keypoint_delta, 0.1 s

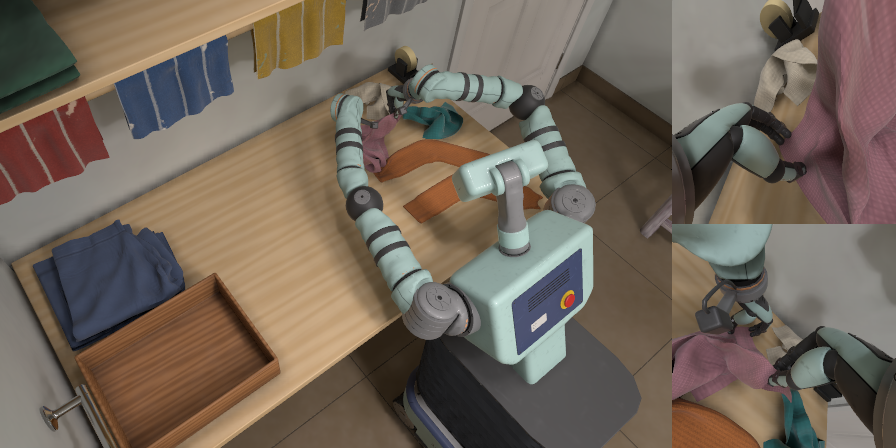R 180 1128 1141, 0 100 1, -56 -1 83, 0, tips 12 31 106, 18 41 105, 2 43 105. L 68 1234 1181, 1 100 1, -10 2 -100, 36, tips 12 -15 104, 18 -63 106, 3 -63 106. Base. Camera 2052, 1 83 56, 100 -2 0

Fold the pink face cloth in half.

R500500500t505539477i497476486m502488493 L499500499501500504501500495t500500500i500500500m500500500 B500500500
